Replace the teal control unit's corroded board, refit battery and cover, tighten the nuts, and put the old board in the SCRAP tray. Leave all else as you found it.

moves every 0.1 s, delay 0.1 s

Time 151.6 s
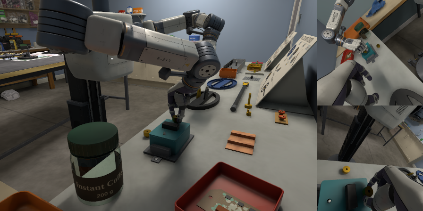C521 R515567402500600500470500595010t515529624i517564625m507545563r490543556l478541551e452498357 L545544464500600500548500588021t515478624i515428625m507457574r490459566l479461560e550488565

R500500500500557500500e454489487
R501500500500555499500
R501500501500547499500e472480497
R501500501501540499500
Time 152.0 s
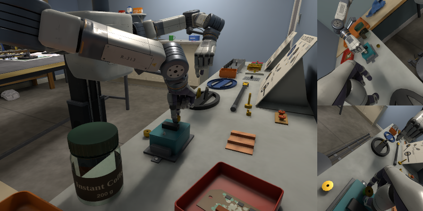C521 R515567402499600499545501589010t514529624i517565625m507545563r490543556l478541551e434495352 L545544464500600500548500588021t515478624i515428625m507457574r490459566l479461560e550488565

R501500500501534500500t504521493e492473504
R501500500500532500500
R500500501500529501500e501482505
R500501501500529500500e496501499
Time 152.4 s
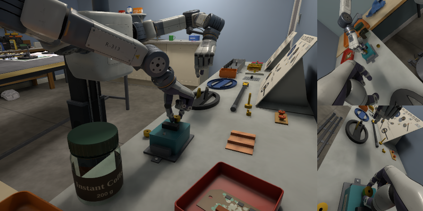C521 R515567402500600500582500557010t515529624i517564625m507545563r490543556l478541551e429485354 L545544464500600500548500588021t515478624i515428625m507457574r490459566l479461560e550488565

R500501501500528500500e495518495
R500501501500530500500e496527493
R500501501500538501500e502537493
R501500500500546501500t506522493i502480493e513535496
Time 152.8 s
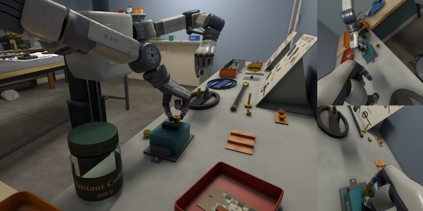C521 R515567403500600500597500523010t514529624i517564625m507545563r490543556l478541551e428488353 L545544464500600500548500588021t515478624i515428625m507457574r490459566l479461560e550488565

R501500500500554500500
R500500500500557500500
R500501500499559500500e558505517
R501501501500560501500e563497523
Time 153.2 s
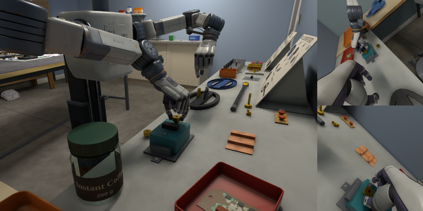C521 R515567402501600501590500457010t516529624i516564625m507545563r490543556l478541551e437498353 L545544464500600500548500588021t515478624i515428625m507457574r490459566l479461560e550488565

R501501501499560501500
R501501500500560502500e554500528
R500501501500559502500e548488531
R500501501500559502500e543471535
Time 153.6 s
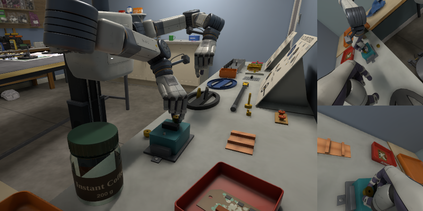C521 R515567402501600501533500406010t516529624i516565625m507545563r490543556l478541551e459498361 L545544464500600500548500588021t515478624i515428625m507457574r490459566l479461560e550487565

R500500501499551502500e533467532
R501500501500539502500e521480522
R500501501500529501500e513488515
R500502502501526502500e514468525
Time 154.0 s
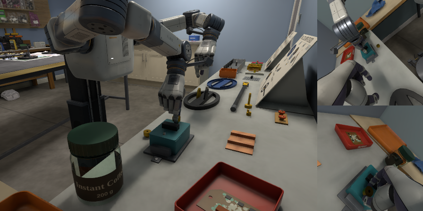C521 R515567402501600500467500406010t516530624i516565625m507545563r490543556l478541551e472488371 L545544465500600500548500588021t515478624i515428625m507457574r490459566l479461560e550488565

R499502502501526502500e519435552
R500501501501531502500e520425572
R500500500500534501500e517444570
R501500500500525500500t501521493e510474543
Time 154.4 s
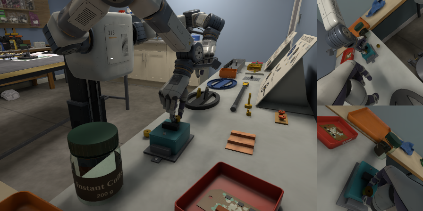C521 R514567402500600500436500423010t518529624i516565625m507545563r490543556l478541551e478468388 L545544464500600500548500588021t515478624i515428625m507457574r490459566l479461560e550488565

hold
hold
hold
hold
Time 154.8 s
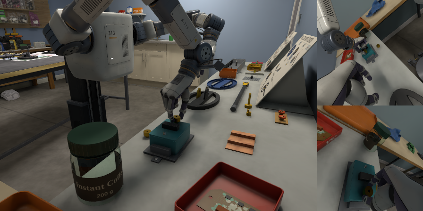C521 R515567402501600500421500439010t517530624i516565625m507545563r490543556l478541551e481461399 L545544464500600500548500588021t515478624i515428625m507457574r490459566l479461560e550488565

R500501500501498500500t500511497i501489497
R500501500501494500500t500499500i500499500e498501495
R500501500500483500500t500498500i500502500e496504487
R500501500500469500500t500496500i501504500e492509476
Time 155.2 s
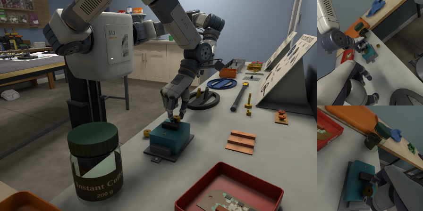C521 R515567402500600500423501437011t517529624i515566626m507545563r490543556l478541551e481461398 L545544464500600500548500588021t515478624i515428625m507457574r490459566l479461560e550488565

R500501500500455500500t499494500i500505500m500499503r500499502l500499501e486516463
R500501500500446500500t498495500i500505500m500499507r500500504l500499504e480524453
R500500500500441499500i499502500m500498507r500499504l500499503e473532446
R501500500500440499500m499500506r500497504l501499505e466538442
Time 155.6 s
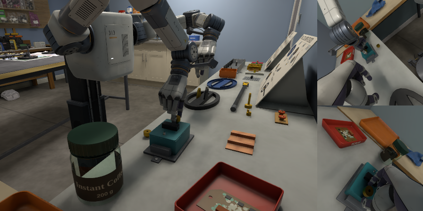C521 R515567403499600500466500406019t517523624i516571626m507544566r490542558l478541553e476467386 L545544465500600500548500588021t515478624i515428625m507457574r490459566l479461560e550488565

R501499499500440498500t499500500m499500505r500498504l501499504e460529450
R501500500500440498500i500499500m500500502r500499505l501499504e454521457
R500500501500439499500m500500502l500500502e446518460
R499501501500440499500e439523462
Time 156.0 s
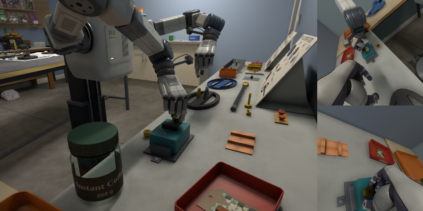C521 R515567402500600501545500411020t515522624i515572626m506543573r490540564l479539558e460478366 L545544464500600500548500588021t515478624i515428625m507457574r490459566l479461560e550488565

R500500499500440499500
R500500498500441499500
R500500499500446499500e457497489
R500501500501452500500
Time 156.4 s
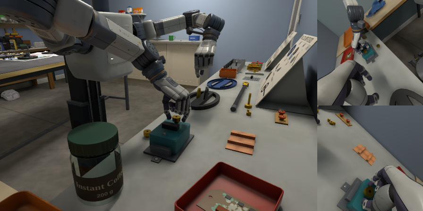C521 R515567403500600500596500470020t515522624i515571626m506543574r490540566l478539559e438485355 L545544464500600500548500588021t515478624i515428625m507457574r490459566l479461560e550488565

R501500500501458500500
R501500500501466499500
R502499499500473499500
R501500498500476499500e503494503
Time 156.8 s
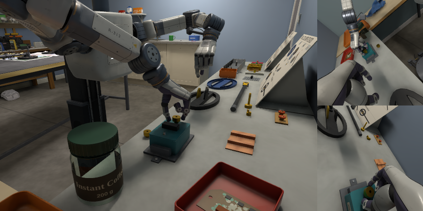C521 R515567403500600500596500528020t515522624i515571626m506543574r490540566l478539559e431479356 L545544464500600500548500588021t515478624i515428625m507457574r490459566l479461560e550488565

R502499499500477499500e496517494
R500501500500475500500e490537486
R499501499500469500500e493548486
R499500499500463500500e499551489
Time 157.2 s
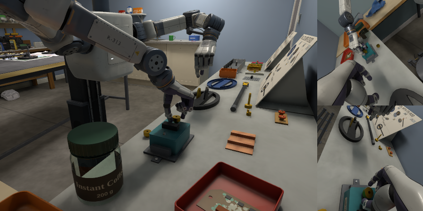C521 R515567403500600500582500557020t515522624i515571626m506543574r490540566l478539559e431483354 L545544465500600500548500588021t515478624i515428625m507457574r490459566l479461560e550488565

R500500500500459500500e511546495
R500500500500451500500
R501500500500444499500
R501500500500440499500e547510513
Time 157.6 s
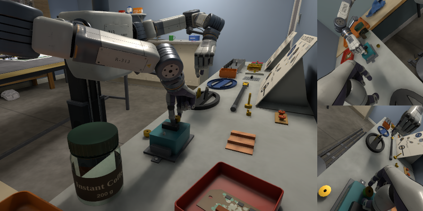C521 R515567402500600500541500591019t515523624i515571626m506543574r490540566l478539559e434500352 L545544464500600500548500588021t515478624i515428625m507457574r490459566l479461560e550487565

R501501501500440500500
R500500501499440500500e551501521
R500500500499439500500e549497524
R501500500499438499500e545489526
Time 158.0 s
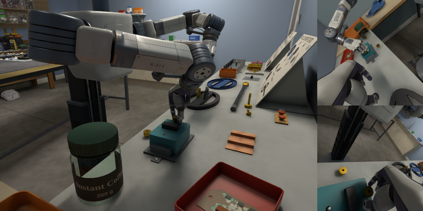C521 R515567403500600501464499593019t515523624i515571626m506543574r490540566l478539559e452503357 L545544464500600500548500588021t515478624i515428625m507457574r490459566l479461560e550488565

R501500500498439500500
R500500499498440500500e533491524
R500500499498440500500
R500500499499439499500e521484519
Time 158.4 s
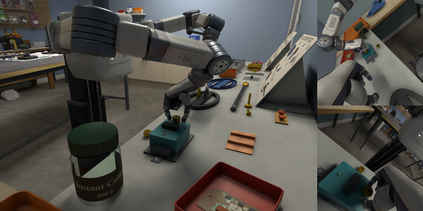C521 R515567403500600501407500537019t515523624i515571626m506543574r490540566l478539559e468501366 L545544464500600500548500588021t515478624i515428625m507457574r490459566l479461560e550488565

R500500500499442499500e516477517
R500499500499448499500
R500500500499459500500e505487507
R500500499499476500500
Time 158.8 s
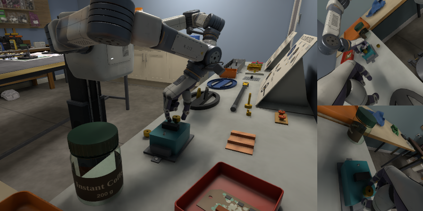C521 R515567403501600501408501462019t515523624i515571626m506543574r490540566l478539559e474494372 L545544464500600500548500588021t515478624i515428625m507457574r490459566l479461560e550488565

R501500499499491500500
hold
hold
Rt500501500i500498500
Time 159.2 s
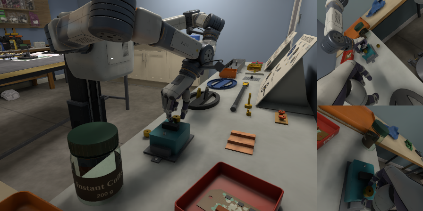C521 R515567402500600500418500443019t515523624i515571626m506543574r490540566l478539559e475493373 L545544464500600500548500588021t515478624i515428625m507457574r490459566l479461560e550488565

Rt500505500i500494500
hold
Rt500504500i500494500
Rt500504500i500499499
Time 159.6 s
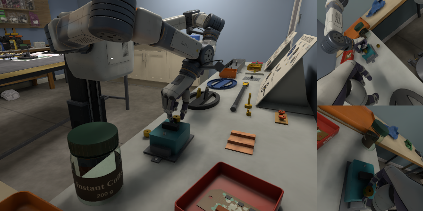C521 R515567402500600500418500443013t516527624i515567626m506543574r490540566l478539559e475493373 L545544464500600500548500588021t515478624i515428625m507457574r490459566l479461560e550488565

R500500500t500504500i500499499
Rt500503499i501493498
Rt501510497i502484496m500500498r500501498l501500498
Rt501518494i503477493m500500497r500500497
R500500500500509500500t501520493i503477492m500500497r500500497l501500497
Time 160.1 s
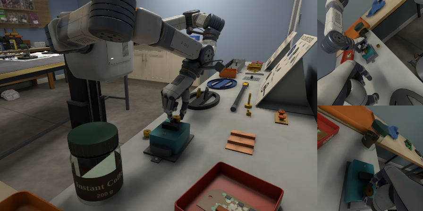C521 R515567402500600500418500443010t516529624i516565625m506543573r490540565l479539558e475493373 L545544464500600500548500588021t515478624i515428625m507457574r490459566l479461560e550488565

R500500500500523500500t502520493m500500497r500500497
R500500500501540500500i504478493m500500497r500500497l501500498e496507495
R500500500501552500500m500500497r500500497l500500498
R500500500500558500500m500500497r500500497l500500498e487509487
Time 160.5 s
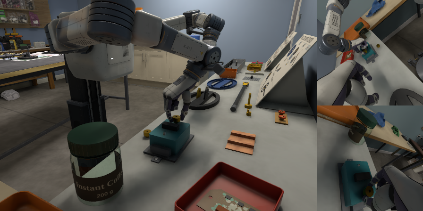C521 R515567402500600500403501476010t516529624i516565626m506543569r490540561l479539555e474494372 L545544464500600500548500588021t515478624i515428625m507457574r490459566l479461560e550488565

R500500500500559500500
R500500500500560500500m500500497r500501498l500501498e474506479
R500500500501561500500e469503477
R500500500501561500500
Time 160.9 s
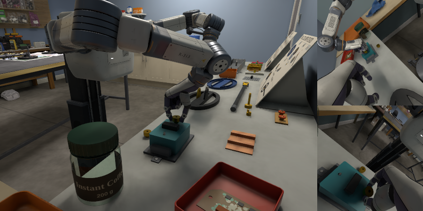C521 R515567403500600500415500553010t515529624i517564626m506544565r490540558l479540553e467498366 L545544464500600500548500588021t515478624i515428625m507457574r490459566l479461560e550488565

R500500499500561500500i502479492m500501498r500501498l500501499e457500475
R499500499500560500500
R500500500500559500500e450495479
R500500500500560499500r499502499l500501499
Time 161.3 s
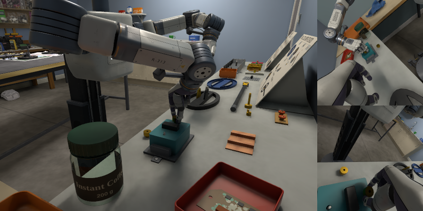C521 R515567402500600500481500598010t515529624i515564625m506544563r490541556l478541551e451498357 L545544464500600500548500588021t515478624i515428625m507457574r490459566l479461560e550488565

R500500500500561499500e451484487
R499500500500555499500
R500500500500546500500
R500500500500538500500e486477502
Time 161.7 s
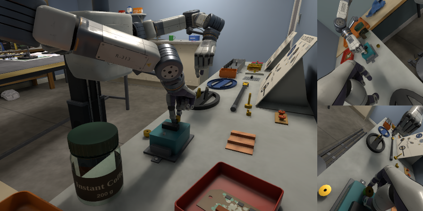C521 R515568402500600500555500583010t515529624i515564625m506544563r490543556l478542551e434493353 L545544464500600500548500588021t515478624i515428625m507457574r490459566l479461560e550488565

R500500500500534500500
R499500500500531500500
R499500501500528500500e500480505
R499500501500527500500e497500500
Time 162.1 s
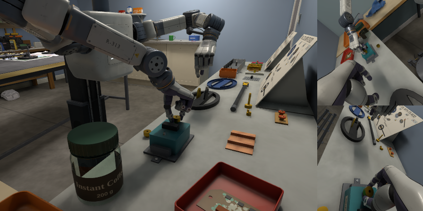C521 R515568402500600500586500551010t515529624i515564625m506544563r490543556l478542551e430483354 L545544464500600500548500588021t515478624i515428625m507457574r490459566l479461560e550488565

R499500501500527501500e494518494
R499500500500533501500e496533492
R499500500500541501500e503539493
R499500500500549500500
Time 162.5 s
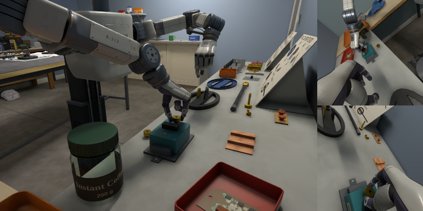C521 R515568402500600500599500514010t514529624i515564625m506544563r490543556l478542551e428487353 L545544464500600500548500588021t515478624i515428625m507457574r490459566l479461560e550488565

R499500500500555500500
R500500500499558500500
R500500500499561501500e562503520
R500500500499562501500
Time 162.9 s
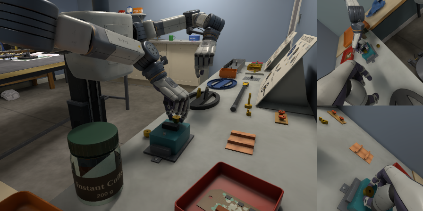C521 R515568402501600501583500445010t515529624i515564625m506544563r490543556l478542551e439496353 L545544464500600500548500588021t515478624i515428625m507457574r490459566l479461560e550488565

R500500500500562501500e558506527
R499500501500562501500e552499529
R499501501500561502500e548480534
R499500501500557502500e538474532
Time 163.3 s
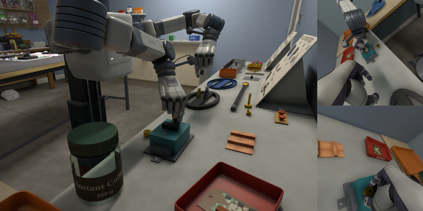C521 R515568402502600501516501401010t515529624i515564625m506544563r490543556l478542551e461497362 L545544464500600500548500588021t515478624i515428625m507457574r490459566l479461560e550488565

R500500501500543502500e526477526
R500500501500531502500
R499500501500523502500e510495510
R499501502501522502500t504520494m500501500e512477519
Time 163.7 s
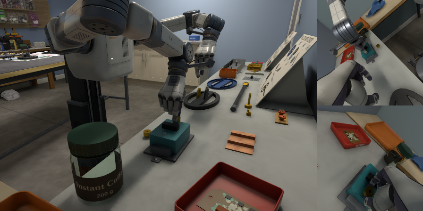C521 R515568402501600500462500407010t515529624i515564625m506544563r490543556l478542551e472489371 L545544464500600500548500588021t515478624i515428625m507457574r490459566l479461560e550488565

R499501504501521502500e517441543
R499500502501525501500e519424565
R500500501500532501500e518437572
R501499500500529500500e513466552
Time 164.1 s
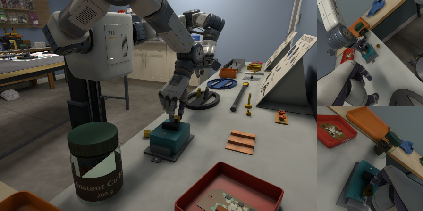C521 R514568402500600500435500424011t518529624i515564625m506545563r490543556l478542551e478471385 L545544464500600500548500588021t515478624i515428625m507457574r490459566l479461560e550488565

R502500500501516500500
R501500499501505500500
hold
hold
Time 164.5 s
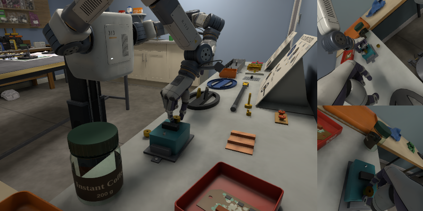C521 R515568402501600500420501439011t517529624i515564625m506545563r490543556l478542551e481462398 L545544464500600500548500588021t515478624i515428625m507457574r490459566l479461560e550488565

R500500500500498501500t501515495i503484495
R500500500500494501500t500505499i501494499
R499500500501482500500t500499500i500501500e495503489
R499500500501469500500t500497500i500503500e491508476
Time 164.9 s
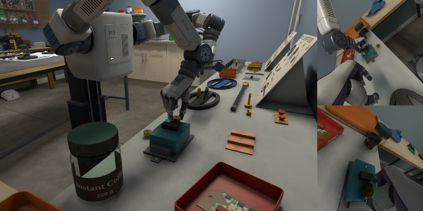C521 R515568402500600500424500436012t517528624i515565626m506545563r490543556l478542551e481462398 L545544464500600500548500588021t515478624i515428625m507457574r490459566l479461560e550488565

R499501500501455500500t500495500i500504500e485516461
R500501500500445500500t499494500i500505500m500498503r500498504l501498503e481524453
R500501501500441499500t499496500m500498507r500499504l501497505e474531447
R501500501500440498500t499499500m500498507r500498507l500499503e466536443
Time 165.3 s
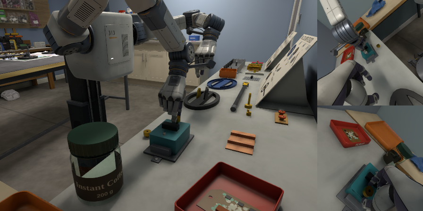C521 R514568402499600501476500403019t516523624i515571626m506544565r490542558l478541552e476467386 L545544464500600500548500588021t515478624i515428625m507457574r490459566l479461560e550488565

R501499500500441498500t499500500m500500506r500500504l500499505e461528451
R500499499500441499500m500501505r500500503l501499504e454522456
R500499500500440499500i500499500m500500502r500500502l501499504e445524457
R500500500500440499500m500500502r500500502e438528459
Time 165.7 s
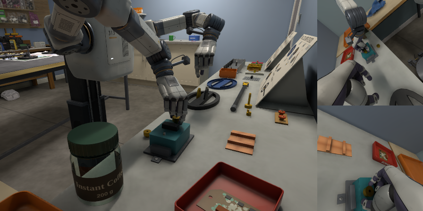C521 R515567403499600501553501415020t516522624i515572626m506543573r490541563l478539558e461478367 L545544464500600500548500588021t515478624i515428625m507457574r490459566l479461560e550488565

R500500499500441499500e435527466
R500501499500442499500r500499501
R500500500501448499500r500499501
R500500500501454499500e470492495
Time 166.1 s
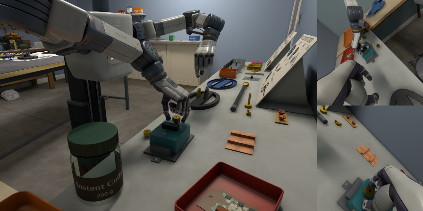C521 R514568402499600499598501478020t515522624i515571626m506543574r490541565l479539560e437488354 L545544464500600500548500588021t515478624i515428625m507457574r490459566l479461560e550488565

R500500500501458500500
R501500500501464500500
R502500499501469499500e499488503
R502500498500472499500e499504499
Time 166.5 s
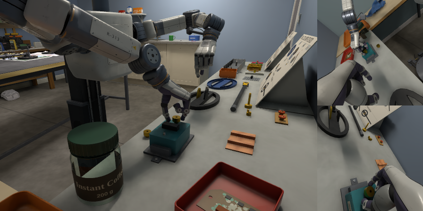C521 R514568403499600500595501531020t515522624i515571626m506543574r490540566l479539560e430483354 L545544464500600500548500588021t515478624i515428625m507457574r490459566l479461560e550488565

R501500498500473499500e496521494
R500500499500470500500e495534491
R500500500500466500500e500542492
R500500500500462500500e506542495
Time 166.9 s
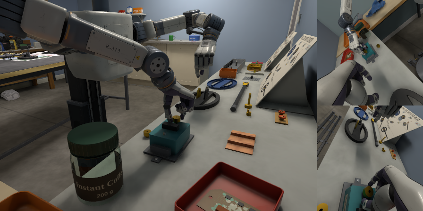C521 R515568402500600500577500564020t515522624i515571626m506543574r490540566l479539560e429489353 L545544464500600500548500588021t515478624i515428625m507457574r490459566l479461560e550488565

R500500500500456500500
R500500500500449500500
R500500500500443500500
R500501501501440500500
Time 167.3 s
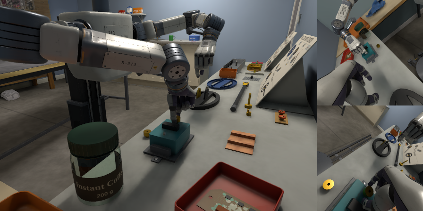C521 R515567402500600500526500597019t516523624i515571626m506543574r490540566l479539560e435502352 L545544464500600500548500588021t515478624i515428625m507457574r490459566l479461560e550488565

R500501501501438500500e552506519
R501500501500439500500
R501500500499439499500e549494525
R500500500499439499500e545492526
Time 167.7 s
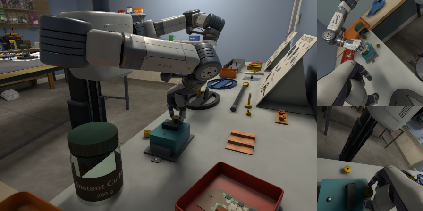C521 R515567403500600501447499585020t516522624i515571626m506543574r490540566l479539560e453505358 L545544464500600500548500588021t515478624i515428625m507457574r490459566l479461560e550488565

R500500499499440500500
R500500499498440500500e531490523
R500501499498439499500e526480522
R500499499498439499500e520476519
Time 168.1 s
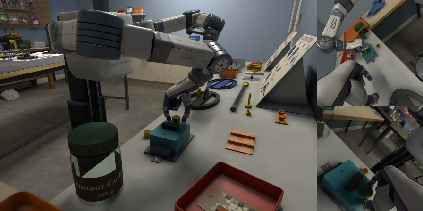C521 R515567403500600502402500521020t516522624i515571626m506543574r490540566l479539560e468503366 L545544464500600500548500588021t515478624i515428625m507457574r490459566l479461560e550488565

R500499500499443500500e514473516
R500500500499452500500e509477512
R500500499500466500500
R500500499500482500500
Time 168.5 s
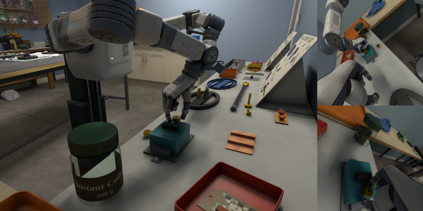C521 R515567403500600500413500451020t516522624i515571626m506543574r490540566l479539560e475493373 L545544464500600500548500588021t515478624i515428625m507457574r490459566l479461560e550488565

hold
hold
hold
Rt499504500i500494500
hold
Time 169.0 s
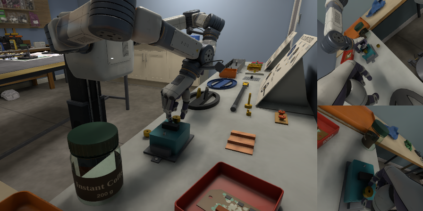C521 R515567402500600500418500443019t515522624i515571626m506543574r490540566l479539560e475492373 L545544464500600500548500588021t515478624i515428625m507457574r490459566l479461560e550488565

Rt500504500i500493499
Rt500504500i500498499
Rt500504500
Rt501503499i501495499
